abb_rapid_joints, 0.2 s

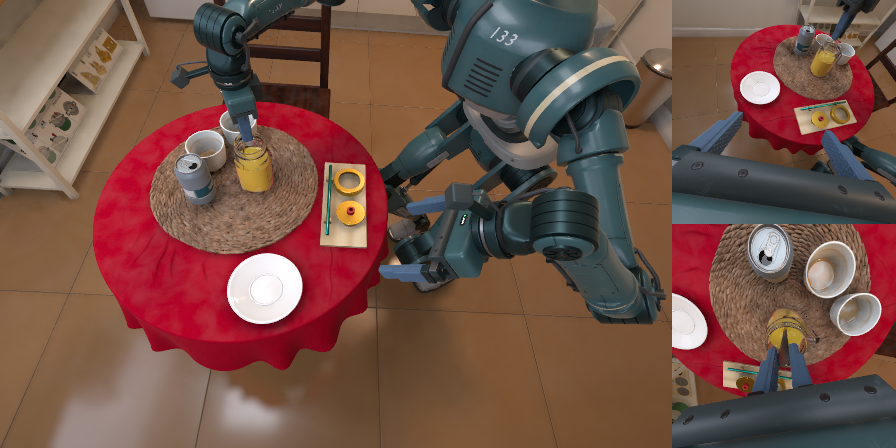R joints 100 -1 -96 39 -78 95 37, 593 -29 179, -2 0 -100, 4 -100 0, 16. L joints 22 63 14 117 -85 91 -15, 428 328 247, 50 -50 -71, -71 -70 0, 110. Torso joints 260. Base. Camera 637 530 706, -23 -48 -85, -94 35 5
T_ROB_R: MoveAbsJ [100.5,-0.8,-95.7,39.2,-78.3,95.4,37.4], vmax, fine, tool0;
T_ROB_R: g_MoveTo 16.1;
T_ROB_L: MoveAbsJ [22.0,63.5,14.1,116.9,-84.9,90.6,-14.6], vmax, fine, tool0;
T_ROB_L: g_MoveTo 110.0;
Set_torso [260.4];
Set_base [0.0,0.0,0.0];

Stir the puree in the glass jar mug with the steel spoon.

T_ROB_R: g_MoveTo 7.9;
Set_base [0.0,0.2,0.0];
